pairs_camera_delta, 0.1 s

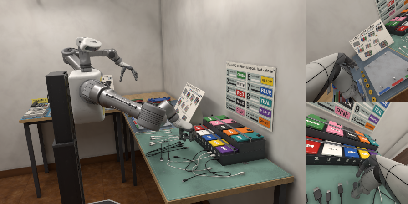R 197 221 1439, 11 92 37, 93 4 -37, 7, tips 17 34 123, 18 68 124, 7 47 80, -11 43 71. L -195 -178 2008, 5 97 24, -97 11 -22, 104, tips 9 10 133, 25 -112 135, 6 -113 135, -11 -113 131. Base. Camera 633, -5 -97 -24

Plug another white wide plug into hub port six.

R: position x=-26 y=-4 z=+20 rotation rx=-0.7 ry=-24.4 rz=-5.6 grip=-1 thumb thumb_x=+0 thumb_y=+0 thumb_z=+0 index index_x=+0 index_y=+0 index_z=+0 middle middle_x=+0 middle_y=+0 middle_z=+0 ring ring_x=+0 ring_y=+0 ring_z=-1 | L: position x=+0 y=+0 z=+0 rotation rx=+0.1 ry=+0.0 rz=+0.0 | base forward=+0 left=+0 turn_left=+0.0
